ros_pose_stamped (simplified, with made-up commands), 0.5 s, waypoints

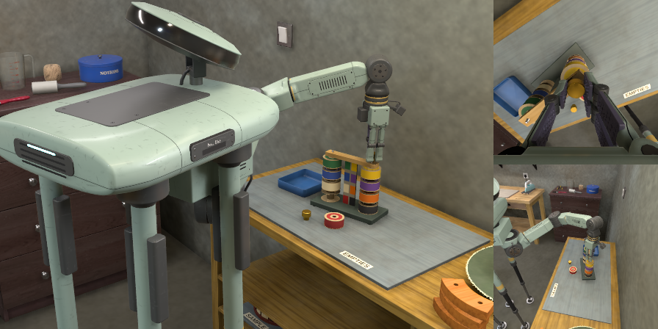R 750 -123 210, 0 0 -100, -68 -73 0, 25. Base. Camera -832 -916 866, 73 58 -37, 62 -79 0
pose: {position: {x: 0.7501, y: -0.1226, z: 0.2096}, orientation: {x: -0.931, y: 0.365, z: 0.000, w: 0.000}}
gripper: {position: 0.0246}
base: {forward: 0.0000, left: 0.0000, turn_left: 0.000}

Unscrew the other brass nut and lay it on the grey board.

pose: {position: {x: 0.7496, y: -0.1229, z: 0.2090}, orientation: {x: -0.992, y: -0.129, z: 0.000, w: 0.000}}
gripper: {position: 0.0197}
base: {forward: 0.0002, left: -0.0001, turn_left: 0.000}
